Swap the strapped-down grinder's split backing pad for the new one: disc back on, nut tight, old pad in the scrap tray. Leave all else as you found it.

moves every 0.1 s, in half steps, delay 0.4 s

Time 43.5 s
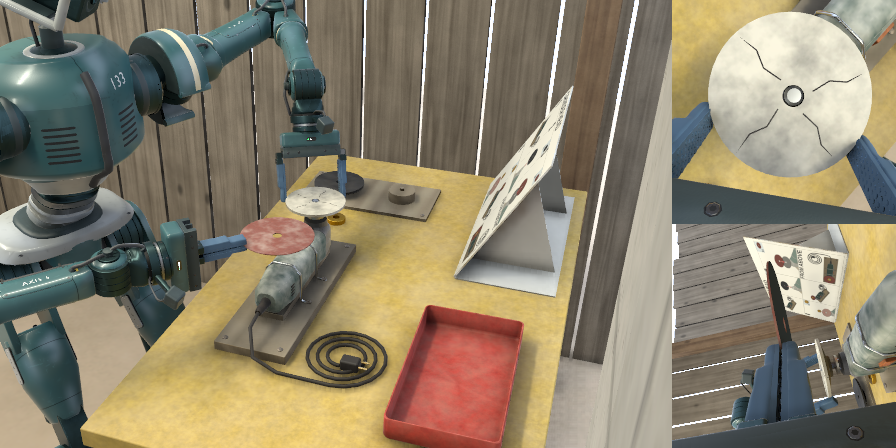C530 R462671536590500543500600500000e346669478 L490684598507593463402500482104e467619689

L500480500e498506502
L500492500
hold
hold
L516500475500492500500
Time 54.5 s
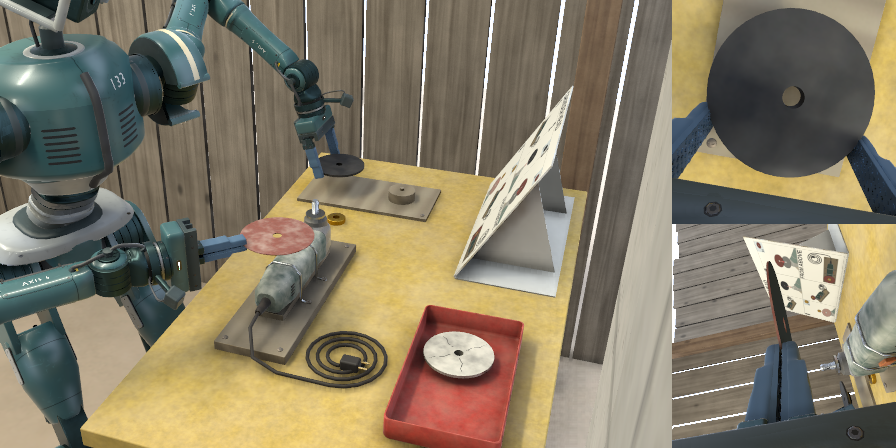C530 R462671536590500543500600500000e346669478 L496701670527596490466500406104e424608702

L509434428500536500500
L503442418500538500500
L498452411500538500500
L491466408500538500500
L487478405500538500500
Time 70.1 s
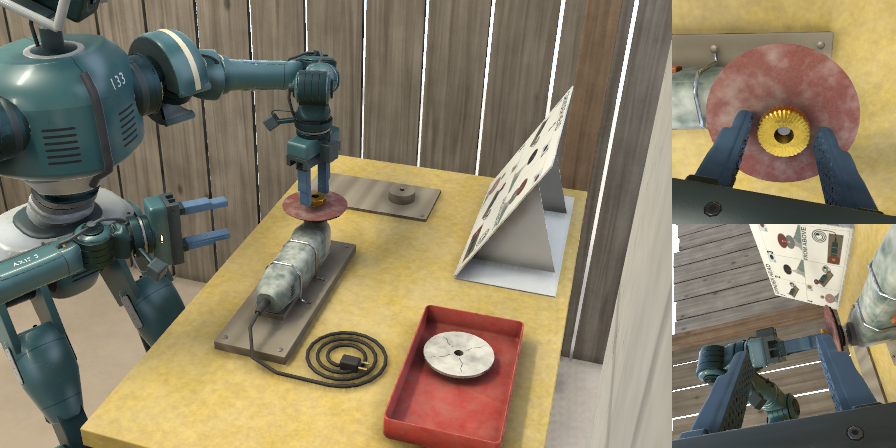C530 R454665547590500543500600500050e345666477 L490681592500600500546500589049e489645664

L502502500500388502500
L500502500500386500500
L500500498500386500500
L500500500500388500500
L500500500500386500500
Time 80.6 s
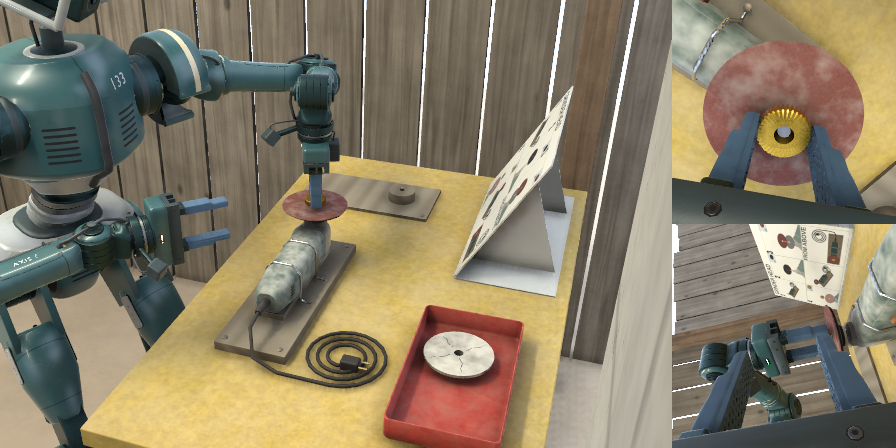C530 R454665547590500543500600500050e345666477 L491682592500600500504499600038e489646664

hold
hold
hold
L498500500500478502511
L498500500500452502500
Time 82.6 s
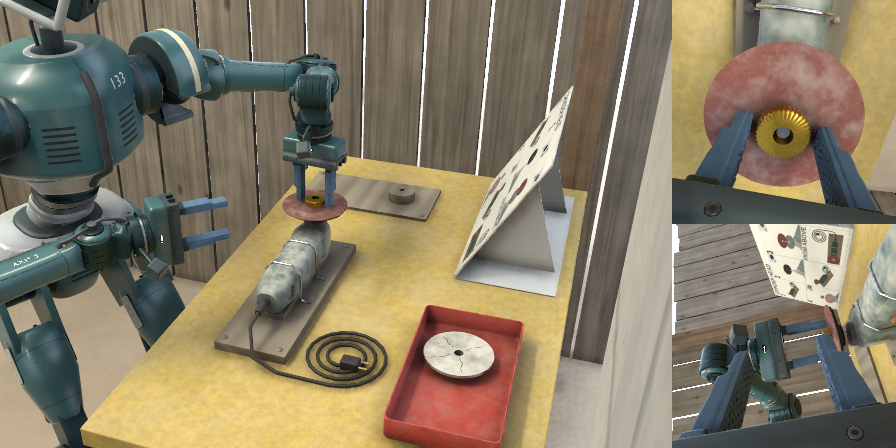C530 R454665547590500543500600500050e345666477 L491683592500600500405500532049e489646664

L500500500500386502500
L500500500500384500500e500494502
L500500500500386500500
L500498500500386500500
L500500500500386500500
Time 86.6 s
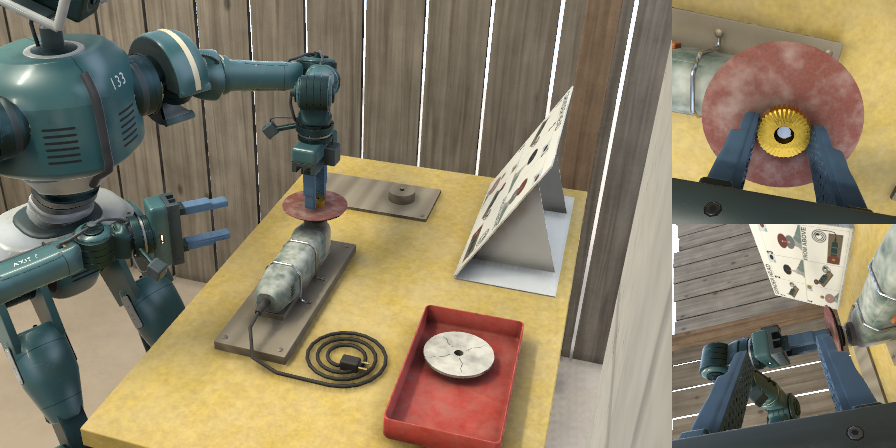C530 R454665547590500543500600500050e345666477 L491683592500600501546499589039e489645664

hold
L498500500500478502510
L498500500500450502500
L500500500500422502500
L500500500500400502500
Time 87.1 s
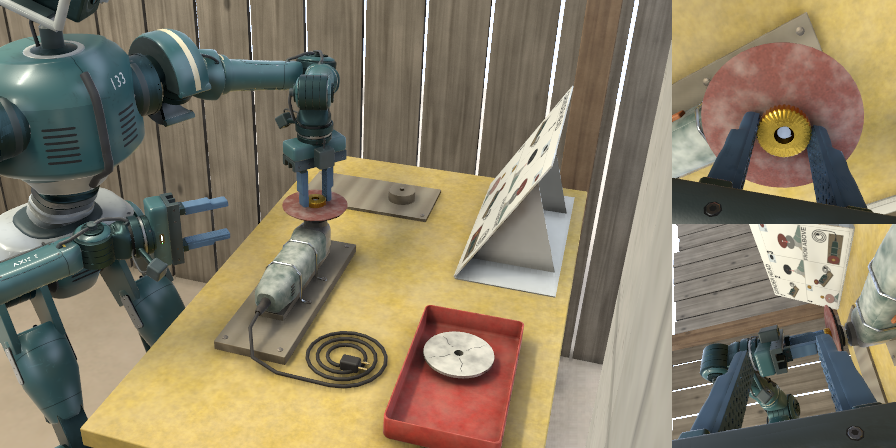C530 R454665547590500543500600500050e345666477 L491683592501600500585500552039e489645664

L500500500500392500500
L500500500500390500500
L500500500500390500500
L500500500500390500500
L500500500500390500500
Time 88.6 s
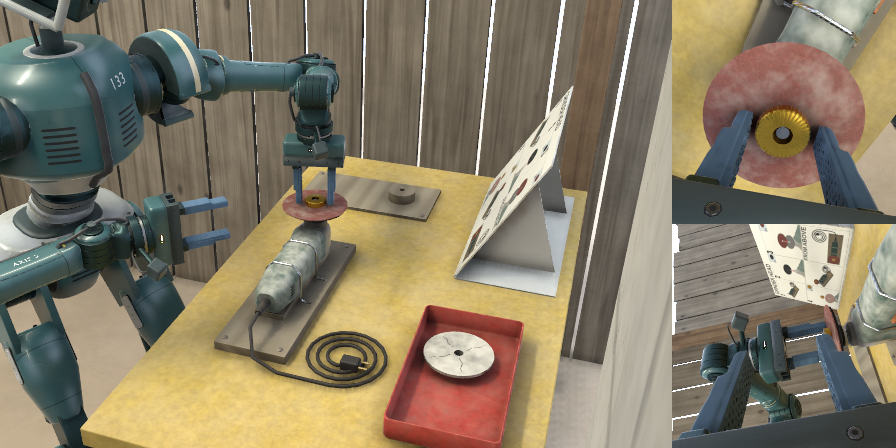C530 R454665547590500543500600500050e345666477 L491683592500600500400500498049e489646664

L500500500500390502500
L500500500500390500500
L500500500500390500500
L500500500500390500500e500498500
L500500500500388502500
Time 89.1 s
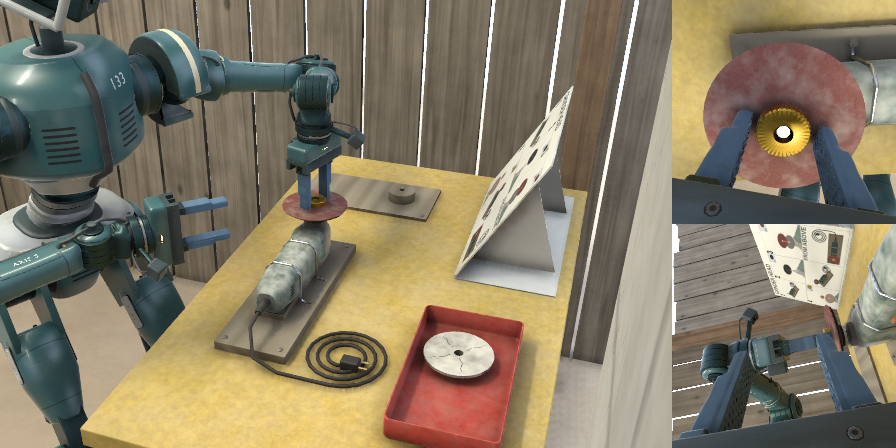C530 R454665547590500543500600500050e345666477 L491683592500600500451500413049e489647664

L500500500500388502500
L500500500500396502460
L500500500500436500460
L500500500502478500460
L500500500502498500460
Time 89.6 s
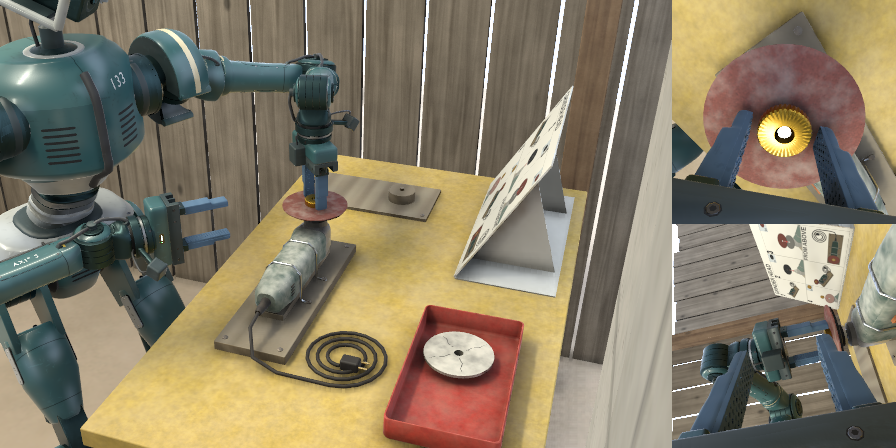C530 R454665547590500543500600500050e345666477 L491683592500600500550500413049e489647664

L500500500500508500500
L500500500500548500500
L500500500500590500500
L500500500500608500500
L500500500500612500500
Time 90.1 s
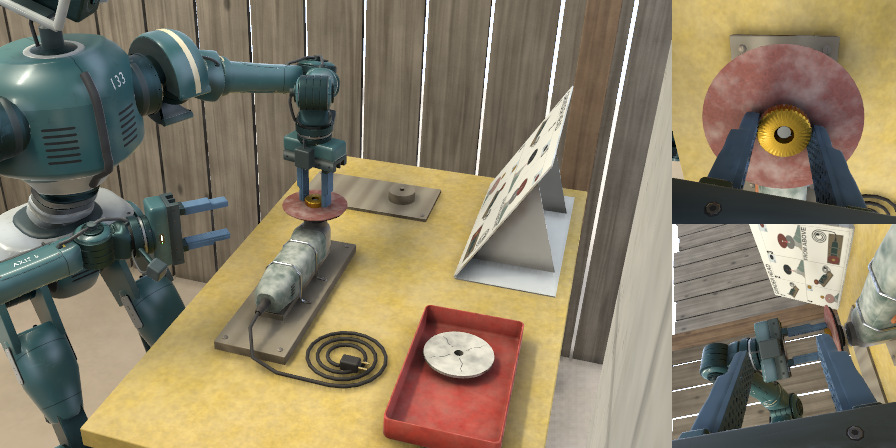C530 R454665547590500543500600500050e345666477 L491683591500600500585500448039e489647664

L500500500500614500500
L500500500500612500500
L500500500498614500500
L500500500498614500500
L500500498498612500500
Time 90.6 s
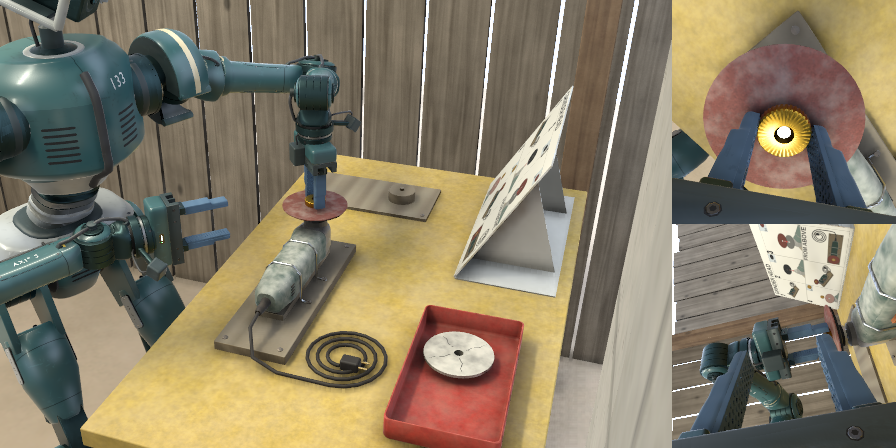C530 R454665547590500543500600500050e345666477 L491683592500600500525500403039e489647664

L500500498498614500500
L500500498498614500500
L500500498498612500500e500490502
L500500498498612500500
L500500498498614500500
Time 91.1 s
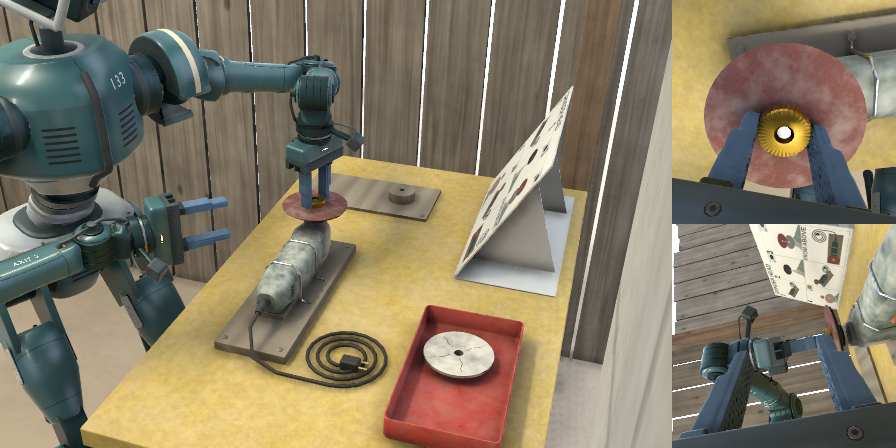C530 R454665547590500543500600500050e345666477 L491683592500600501428500431039e489647664

L498500498498614500500
L498500498498612500500
L498500498498614500500
L498500498500614500500
L498500498500614500500
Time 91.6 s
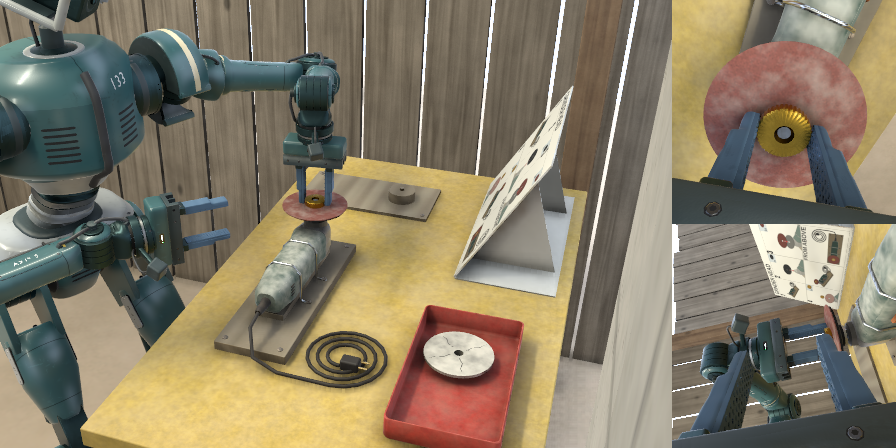C530 R454665547590500543500600500050e346666477 L491683592500600501404500529039e489646664

L498500498498614500500
L498500498498614500500
L498500498498608500500
L498500500498582500500
L500500500500552500500
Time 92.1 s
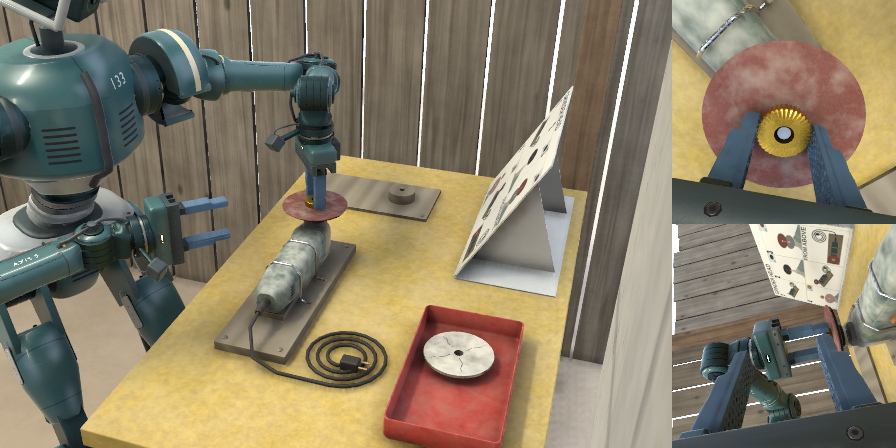C530 R454665547590500543500600500050e346666477 L491683592500600501479500598039e489646664

L500500498500534500500
L500500498500526500500
L500500498500516500500
L498500500500508500500
hold
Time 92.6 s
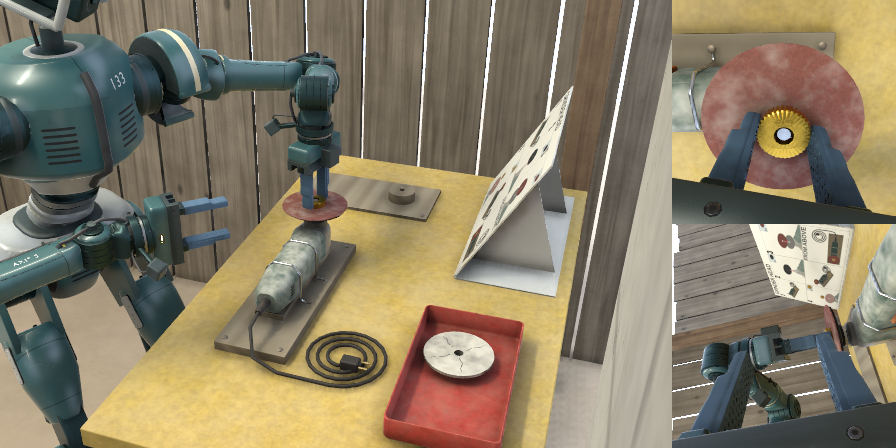C530 R454665547590500543500600500050e345666477 L491683592500600500557500582038e489645664

hold
L498500500500504500532
hold
hold
hold
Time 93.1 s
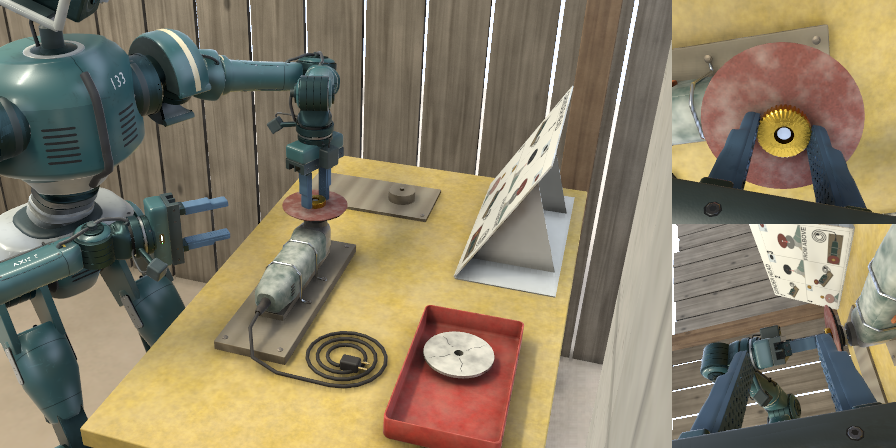C530 R454665547590500543500600500050e345666477 L491683592500600500565500576038e489646664

hold
hold
L502486500
L502460500
L508438513499500496500
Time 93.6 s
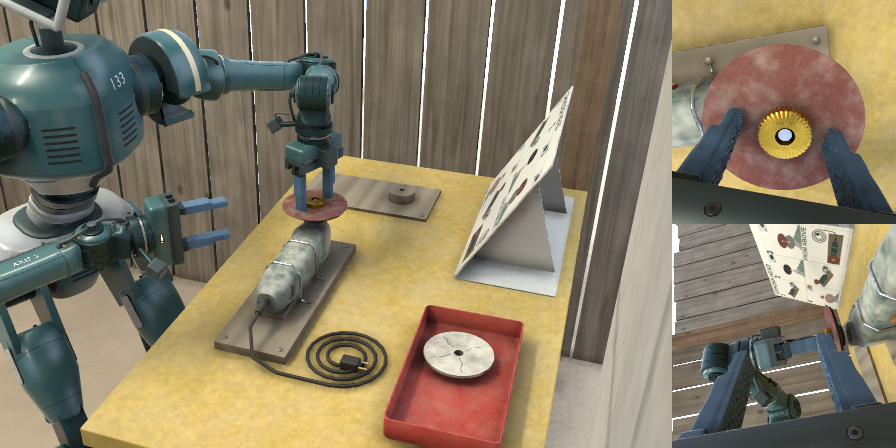C530 R454665547590500543500600500050e345666477 L490683592500600500566500575068e489646664

L517426532498500490500
L529434554499500482500
L540452571498500478500
L547466579498500476500
L550470583498500474500
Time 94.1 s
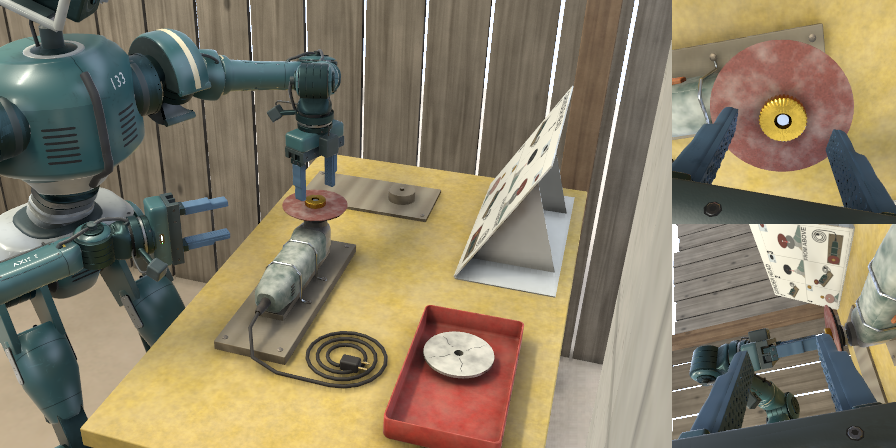C530 R454665547590500543500600500050e345666477 L491676592501600500567499575070e490644664

L542474572498500476500e415426575
L531478554497500482500
L520486535498500488500
L509494517
hold
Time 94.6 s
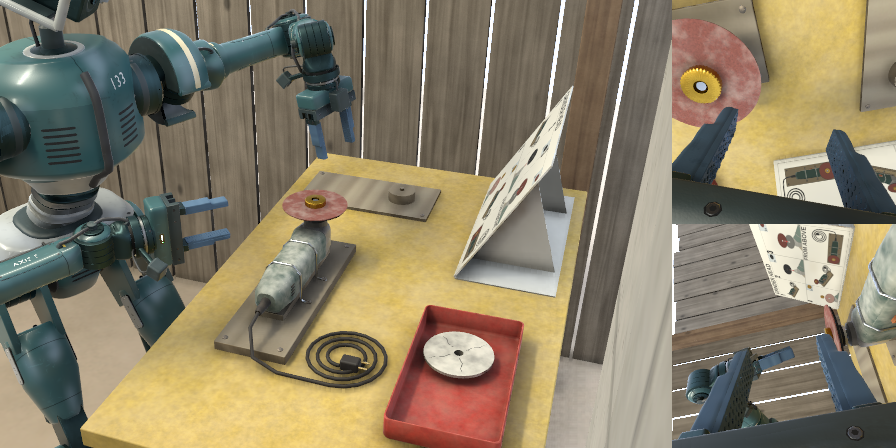C530 R454665547590500543500600500050e345666477 L502662611522598498565487575070e475626684

hold
hold
hold
hold
hold
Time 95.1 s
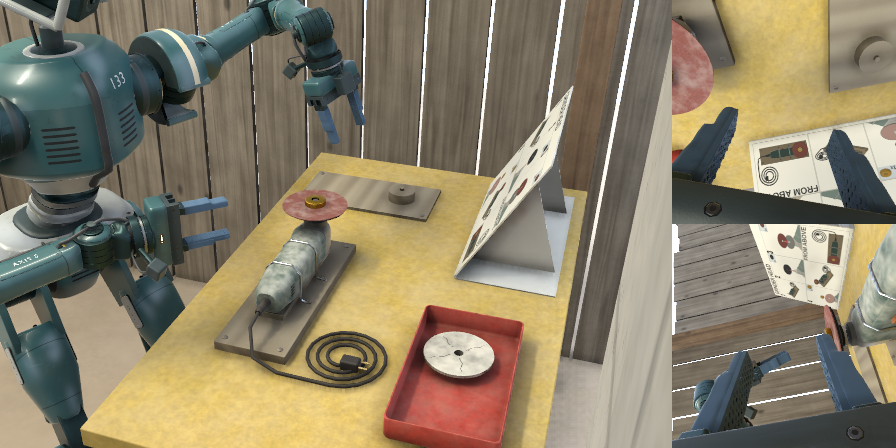C530 R454665547590500543500600500050e345666477 L507659620531595497564482575070e465618691

hold
hold
hold
hold
hold
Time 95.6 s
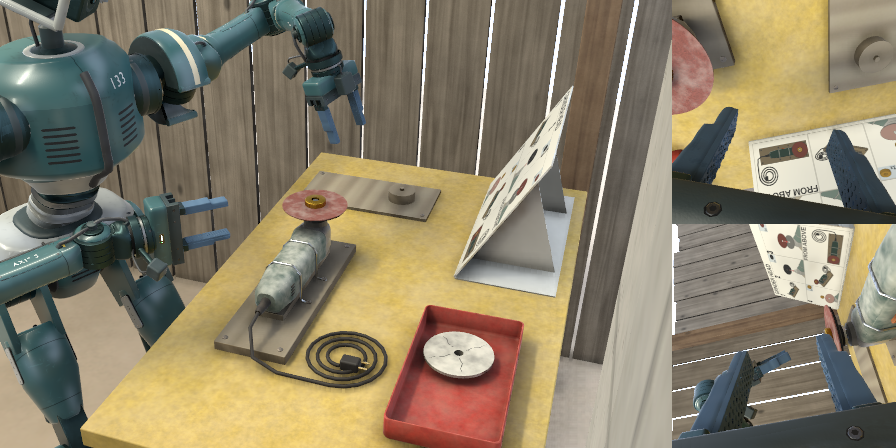C530 R454665547590500543500600500050e345666477 L507659620531595497564482575070e465618691

hold
hold
hold
hold
hold
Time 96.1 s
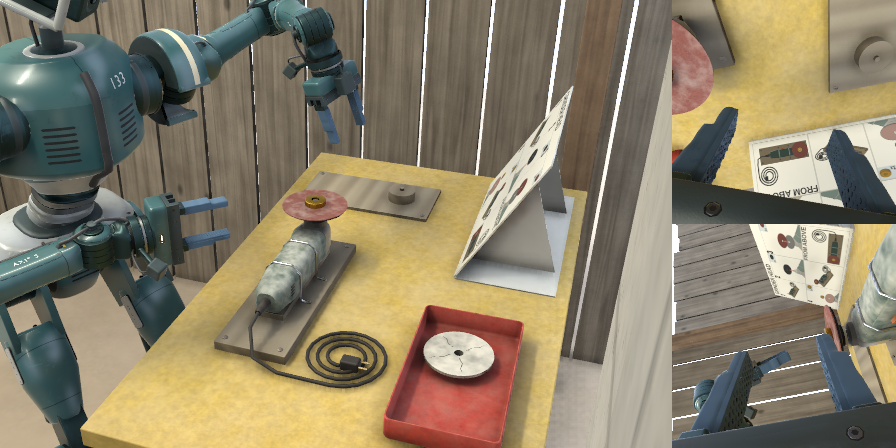C530 R454665547590500543500600500050e345666477 L507659620531595497564482575070e465618691

done
